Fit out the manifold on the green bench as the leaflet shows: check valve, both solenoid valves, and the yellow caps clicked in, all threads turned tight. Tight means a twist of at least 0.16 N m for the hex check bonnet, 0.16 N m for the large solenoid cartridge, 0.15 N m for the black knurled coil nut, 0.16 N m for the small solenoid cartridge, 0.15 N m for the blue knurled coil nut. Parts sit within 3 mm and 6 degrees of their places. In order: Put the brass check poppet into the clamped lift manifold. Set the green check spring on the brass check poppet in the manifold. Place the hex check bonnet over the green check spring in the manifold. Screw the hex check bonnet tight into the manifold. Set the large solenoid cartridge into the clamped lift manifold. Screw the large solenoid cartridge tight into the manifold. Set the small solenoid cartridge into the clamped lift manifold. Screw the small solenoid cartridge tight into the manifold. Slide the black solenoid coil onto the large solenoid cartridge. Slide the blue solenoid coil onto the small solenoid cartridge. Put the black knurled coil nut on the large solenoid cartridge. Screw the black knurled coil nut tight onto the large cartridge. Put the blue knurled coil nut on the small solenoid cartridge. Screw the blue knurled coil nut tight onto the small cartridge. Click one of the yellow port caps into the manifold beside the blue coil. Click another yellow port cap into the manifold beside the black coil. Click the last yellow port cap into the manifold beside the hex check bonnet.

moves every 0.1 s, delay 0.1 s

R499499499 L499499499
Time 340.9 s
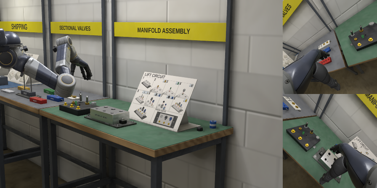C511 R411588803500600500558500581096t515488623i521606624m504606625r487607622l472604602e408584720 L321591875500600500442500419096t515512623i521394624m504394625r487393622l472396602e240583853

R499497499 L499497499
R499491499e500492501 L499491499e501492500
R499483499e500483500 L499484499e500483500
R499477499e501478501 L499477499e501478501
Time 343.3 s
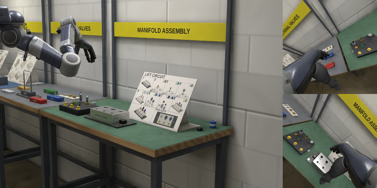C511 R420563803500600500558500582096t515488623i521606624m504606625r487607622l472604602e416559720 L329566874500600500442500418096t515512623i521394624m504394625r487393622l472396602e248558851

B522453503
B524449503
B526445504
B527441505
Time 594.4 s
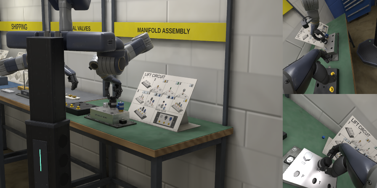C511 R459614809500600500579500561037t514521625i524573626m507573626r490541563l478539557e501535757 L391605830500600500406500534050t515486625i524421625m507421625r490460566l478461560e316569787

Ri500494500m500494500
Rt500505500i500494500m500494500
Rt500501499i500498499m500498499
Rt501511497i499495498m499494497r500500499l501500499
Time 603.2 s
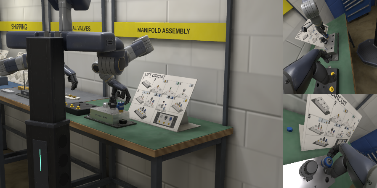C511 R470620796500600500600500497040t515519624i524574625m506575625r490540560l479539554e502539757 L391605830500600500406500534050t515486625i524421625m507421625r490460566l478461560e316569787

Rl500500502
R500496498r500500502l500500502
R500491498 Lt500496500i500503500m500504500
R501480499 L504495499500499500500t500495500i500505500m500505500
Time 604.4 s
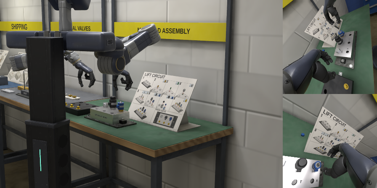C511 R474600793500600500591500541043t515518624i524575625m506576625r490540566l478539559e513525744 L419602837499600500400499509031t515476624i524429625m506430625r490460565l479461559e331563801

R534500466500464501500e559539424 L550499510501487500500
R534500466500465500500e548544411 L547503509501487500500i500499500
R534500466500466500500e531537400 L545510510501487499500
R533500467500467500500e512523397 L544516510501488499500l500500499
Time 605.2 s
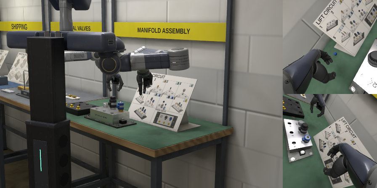C511 R502600766499600500512500599043t515518624i524575625m506576625r490540566l478539559e539548672 L460612846499600499404499472034t515477624i524429625m506428625r490460566l479461559e362560814

R527500474500473500500 L535533509501490500500
R527500473500474500500e486535478 L537533509501490500500e544510496
R527499473500477500500e489534486 L540536510501489500500e553510492
R526499473500481500500e491520491 L544538511501488500500
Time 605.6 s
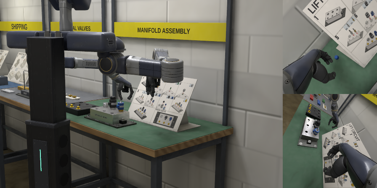C511 R514600755499600500473500596043t515518624i524575625m506576625r490540566l478539559e531560654 L477626851499600499409499458034t515477624i524429625m506428625r490460566l479461559e380565814

R520500479500487499500 L536532509501489500500
R511500488499494499500 L522521505501493500500
R503499494 L508510503501496499500
R498499498 L500504502
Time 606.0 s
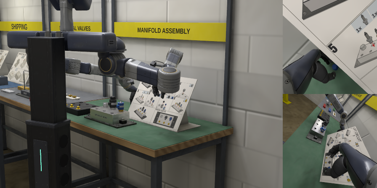C511 R524600747499600501455499589043t515518624i524575625m506576625r490540566l478539559e528566650 L493639854499600499416498446034t515477624i524429625m506428625r490460566l479461559e402571807

hold
hold
hold
hold
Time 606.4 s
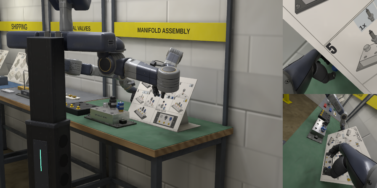C511 R523600746500600500455500589043t515518624i524575625m506576625r490540566l478539559e528566650 L493640855500600500417499444034t515477624i524429625m506428625r490460566l479461559e403572807

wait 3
L498499499
hold
R497499500
hold
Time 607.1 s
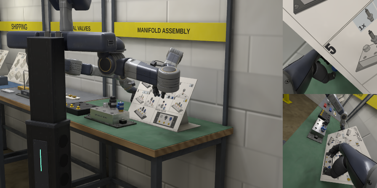C511 R524600746500600500455500589043t515518624i524575625m506576625r490540566l478539559e528566650 L493640855499600500417499444034t515477624i524429625m506428625r490460566l479461559e403572807

R498499500
hold
hold
L499504498
L500509498t500497500i500504500m500504500
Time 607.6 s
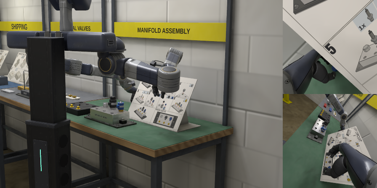C511 R523600747500600500455500589043t515518624i524575625m506576625r490540566l478539559e528566650 L493640855499600500417499444034t515477624i524429625m506428625r490460566l479461559e403572807

L500511498t500489500i500512500m500511500
L499510499t500489500m500511500
L498506499t500496499i500502499m500502499r500500499
Lt501490497i499503498m500503498r500500497l500499498
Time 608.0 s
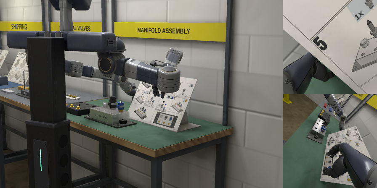C511 R523600747500600500455500589043t515518624i524575625m506576625r490540566l478539559e528566650 L494644855499600500417499444018t515470624i524437626m507437625r490460566l479461559e405574805

Lt502482494i498507497m499506497l501500497
Lt502482494m499508497r500500497l501499497
Li499509498r500500497l501499498
Lr500500497l501499498
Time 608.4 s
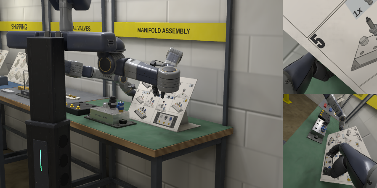C511 R523600746500600500455500589043t515518624i524575625m506576625r490540566l478539559e528566651 L494645855500600500417500444016t515468623i523437625m506437624r490460563l479461557e405574805

L498500500t501484495r500500497l500500498
L497497501r500500497l500500498
L496492501
L491479501t501487496i498507498m500506498r500499497l500499498
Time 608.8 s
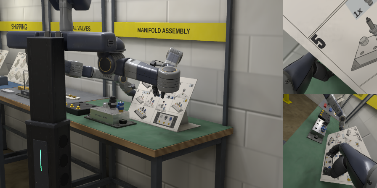C511 R523600746500600500455500589043t515518624i524575625m506576625r490540566l478539559e528566651 L493644855499600500417499444015t515468623i524438625m506437624r490460560l479460554e404574805

L483465499t501490497i499505498m500505498l500499498
L474455492t501489497i499506498e462473519
L468450483r500499499l500499499e453468517
L464449475500500500500t501487496i499507498m500506498l500499499e452468513
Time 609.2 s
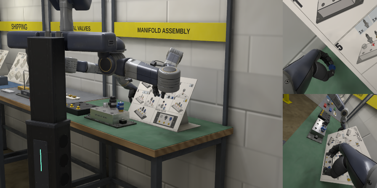C511 R523600747500600500455500589043t515518624i524575625m506576625r490540566l478539559e528566650 L487631854500600500417500444015t515468623i524438625m506437624r490459557l478459552e393567811

L464450471500499500500t501485495i498508497m500507497r499499499e455467508
L466455469499492500500t501484494m500508497r499499499
L467462467499484501500t501483495i498509498
L472475463499475501500m500509497e486484499
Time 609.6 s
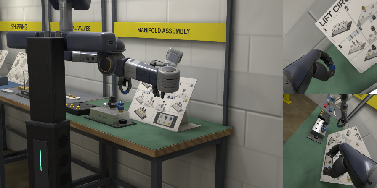C511 R523600747500600500455500589043t515518624i524575625m506576625r490540566l478539559e528566650 L472610843500600501420501440015t515468623i523438625m506437624r490458556l478458551e373552815

L478487458499467500500e504491499
L487494449499461500500
L494498442499458501500e549489497
L503499441500458501500e566489491
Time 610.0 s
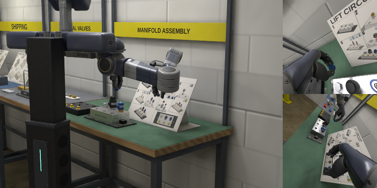C511 R523600747500600500455500589043t515518624i524575625m506576625r490540566l478539559e528566651 L463603824500600500455500411015t515467624i523438625m506437625r490458556l478458551e373546815

L509500444500458501500e573489483
L515501454500457501500e574485473
L518502466500458501500e566478466
L513508478500462500500e550480467
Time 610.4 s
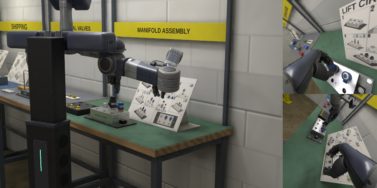C511 R523600746500600500455500589043t515518624i524575625m506576625r490540566l478539559e528566651 L466604802500600500517500401015t515467624i523438625m506437625r490458556l478458551e402540808

L507514489500467500500e535491474
L502514496499478500500e521498484
L499511499499489500500e511499491
L498506499500496500500t501486495i499508497m500508497r500499500
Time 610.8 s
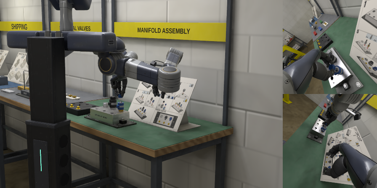C511 R523600746500600500455500589043t515518624i524575625m506576625r490540566l478539559e528566651 L471609796500600500561501421015t515467624i523438625m506437625r490458556l478458551e418535797

Lt501489497i499506498m500506498
L499499499
hold
hold
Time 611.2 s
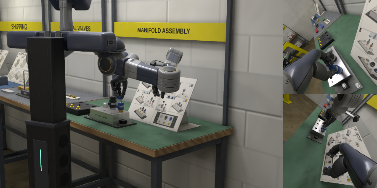C511 R523600747500600500455500589043t515518624i524575625m506576625r490540566l478539559e528566651 L471610796499600500564501423015t515468624i524438625m506437625r490457556l478458551e419534796

hold
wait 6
L498500500500500499500
L498502500
L498505500
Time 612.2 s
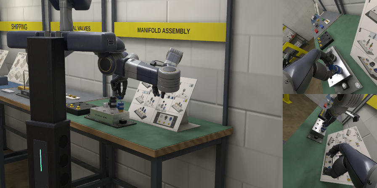C511 R523600747500600500455500589043t515518624i524575625m506576625r490540566l478539559e528566651 L471610796500600500563500423015t515468624i523438625m506437625r490457556l478458551e419535796

L498507500
L498508500
L499508499
L499508499t501488496m500506497
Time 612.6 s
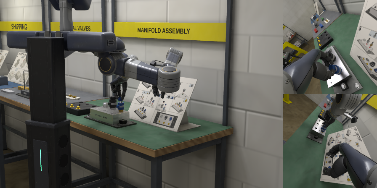C511 R523600747500600500455500589043t515518624i524575625m506576625r490540566l478539559e528566651 L471613796500600501564500423015t514468624i523438625m506437625r490457556l478458551e419536797

L499508499499500500500t502486495i499508497m500508496
Lt502485495i499509497m500509496
Lt503484495i498510497m500510496
Li498509497
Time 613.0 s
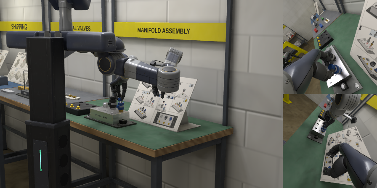C511 R523600746500600500455500589043t515518624i524575625m506576625r490540566l478539559e528566651 L471614796500600501564500423015t514467623i524438625m506437625r490457556l478458551e419537797

hold
L499505499
L499500499
L499495499
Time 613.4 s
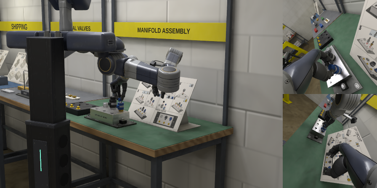C511 R523600746500600500455500589043t515518624i524575625m506576625r490540566l478539559e528566651 L471614796500600500564500423015t514467623i524438625m505437625r490457556l478458551e419537797

L500495499
Lt501486496i499508498m501507497
L498498498t501489497i499506498m501506498
hold
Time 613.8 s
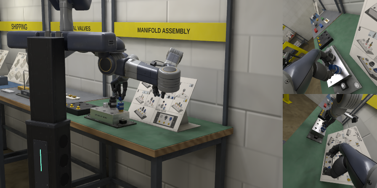C511 R523600747500600500455500589043t515518624i524575625m506576625r490540566l478539559e528566651 L471612796500600500564500423015t515468624i524438625m506437625r490457556l478458551e419536797

hold
hold
hold
hold
hold
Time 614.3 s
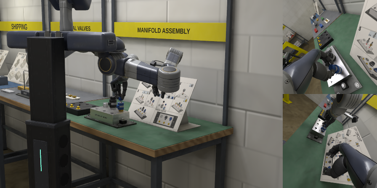C511 R523600747500600500455500589043t515518624i524575625m506576625r490540566l478539559e528566651 L471612796500600500564500423016t515468624i524438625m507437625r490457556l478458551e419536797

hold
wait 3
L499500500500500503500
L499502499500500505500
L499505499500500504500
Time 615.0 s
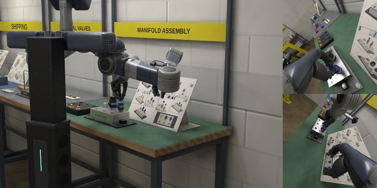C511 R523600747500600500455500589043t515518624i524575625m506576625r490540566l478539559e528566651 L471612796497600500564502423016t515468624i524438625m507437625r490457556l478458551e420536796

L499507500
L498506500
L498503499
L498502499t501486496i498506498m499507497
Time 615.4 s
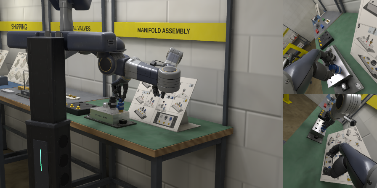C511 R523600746500600500455500589043t515518624i524575625m506576625r490540566l478539559e528566651 L471614796495600500563503423016t515469624i524438625m507437625r490457556l478458551e421539795

Lt502484495i498507498
Lt502482494i498508497m500508496
hold
hold
L497502499499500498500
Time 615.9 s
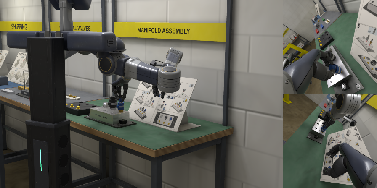C511 R523600746500600500455500589043t515518624i524575625m506576625r490540566l478539559e528566651 L471614796495600500563503423015t515468624i523438624m506437624r490457556l478458551e422539795

L497502500499500497500e497497502
L497502499500500496500
L497502499500499496500
hold
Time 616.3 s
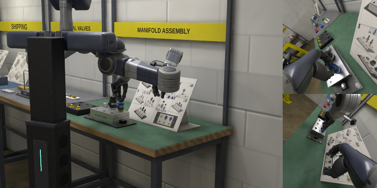C511 R523600746500600500455500589043t515518624i524575625m506576625r490540566l478539559e528566651 L471614796498600500564501423015t516468624i524438624m506437624r490457556l478458551e420537796

hold
L498502499500512500500
L498502499500525500500t500484495i499507499m500508498
L498502499499539499500e481486510
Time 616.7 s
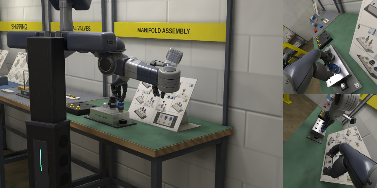C511 R523600746500600500455500589043t515518624i524575625m506576625r490540566l478539559e528566651 L471614796500600500559500419015t516468624i524438624m506437624r490457556l478458551e419536797

L498502499499549499500t499485495m500507498
L498502499500554499500i498507498e466483515
L498502499500555500500t500486496i498506498m500506498
L497502499499555500500t500487496e450501522
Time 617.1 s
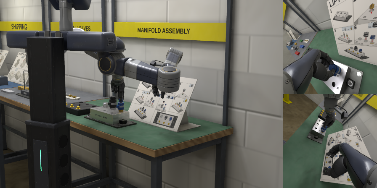C511 R523600746500600500455500589043t515518624i524575625m506576625r490540566l478539559e528566651 L471614796500600500496500400015t515468624i524438625m506437624r490457556l478458551e407529802

L497502499499554500500t500488496i499505498m500505498
L497502499500551499500e453501513
L497502498500547499500
L497502498499541500500t500486496m500506498
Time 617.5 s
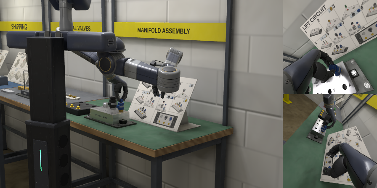C511 R523600747500600500455500589043t515518624i524575625m506576625r490540566l478539559e528566651 L471615796500600500426500433016t515469624i524438625m506438624r490457556l478458551e387529809

L497501499499533500500e480497501
L497501499500528499500
L498501499500527499500i498507498
L498501500500527500500e484529510
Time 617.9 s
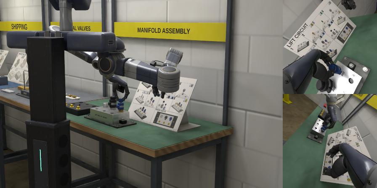C511 R523600747500600500455500589043t515518624i524575625m506576625r490540566l478539559e528566651 L470615796500600500402500479016t515468624i524438625m506437624r490457556l478458551e377528810

L498501500499528500500
L498501500499528500500
L498501500500529499500
L498501500500535500500e505540504
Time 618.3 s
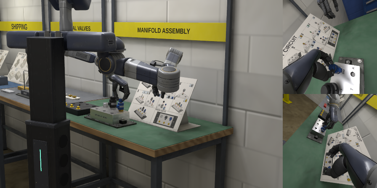C511 R523600747500600500455500589043t515518624i524575625m506576625r490540566l478539559e528566651 L470615796500600500402500520016t515468624i523438625m506437624r490457556l478458551e371542814

L498501500500542500500
L498501500500548500500e531527499
L498501500500551500500
L499501500500553500500e551509491
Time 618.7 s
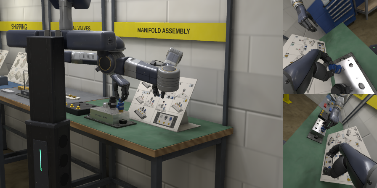C511 R523600746500600500455500589043t515518624i524575625m506576625r490540566l478539559e528566650 L470615796500600500430500572016t515468624i523438625m506437624r490457556l478458551e378557815

L499501500500554500500
L498501500500550500500e555496483
L498501499501541501500
L499500499501528501500
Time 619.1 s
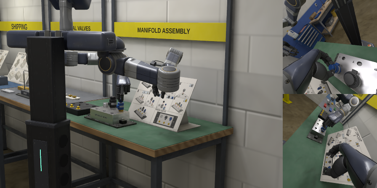C511 R523600747500600500455500589043t515518624i524575625m506576625r490540566l478539559e528566651 L470615796501600499501501600016t515468624i523438625m506437624r490457556l478458551e400559810

L498501499501513500500e515503493
L498501499e504511497
Lt500489497i499504499m500504499e502512498
L498501500500498501500t500496499i500501500m500501500
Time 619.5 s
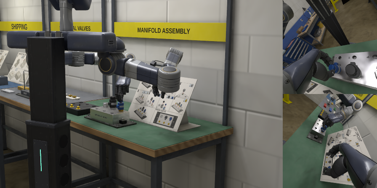C511 R523600747500600500455500589043t515518624i524575625m506576625r490540566l478539559e528566651 L471615796501600499526500597016t515469624i523438625m506438624r490457556l478458551e407560807

L499501500500494501500t500501500i500499500m500499500
L499501499501485500500t500502500i500498500m500498500
L498501499501475500500t500503500i500496500m500496500
L498500500500462500500t501504500i500496500m500495500e462508514
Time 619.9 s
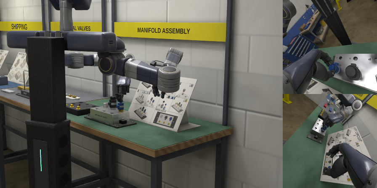C511 R523600746500600500455500589043t515518624i524575625m506576625r490540566l478539559e528566650 L471615796500600499516501599019t515471624i524437625m506437624r490457556l478458551e405563808

L498500500500452500500i500497500m500497500
L497499499500447500500r500501501l500501501e446507512
L498498499500446499500t500501500i500498500m500499500r500500503l500500503
L499498499500447499500t500501500m500499501r500502506l500501504e454494505
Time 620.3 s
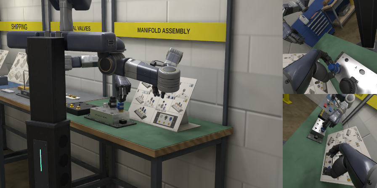C511 R523600747500600500455500589043t515518624i524575625m506576625r490540566l478539559e528566651 L470615796499600500452499588027t515474624i523433625m506432624r490457556l478458551e385566813

L500498498500449499500r500501504l501502506e465470505
Re501500501 L499498498500457499500r500503504e479449504
L499499499500466499500r500502503l500501502e495438499
L499499500500470499500m500499500r500501503l500500502e507433493
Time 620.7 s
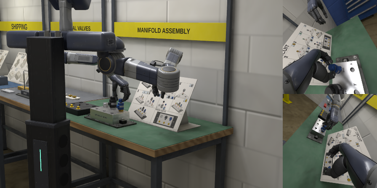C511 R523600747500600500455500589043t515518624i524575625m506576625r490540566l478539559e528566650 L470615796499600500406499533029t515475624i524431625m506431625r490459562l478460557e371554815

L498499499500472500500e516439488
L498499498500473500500r500500502
L499500498500473500500r500499502
L499500499499474499500l501501501
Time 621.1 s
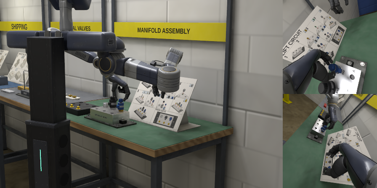C511 R523600747500600500455500589043t515518624i524575625m506576625r490540566l478539559e528566651 L470615796499600500400499491029t515475624i524431625m506430625r490460565l478460559e376528811

L499499500499472499500e515496496
L499499500500464500500
L500499499500457500500e533504495
L501499499500451500500
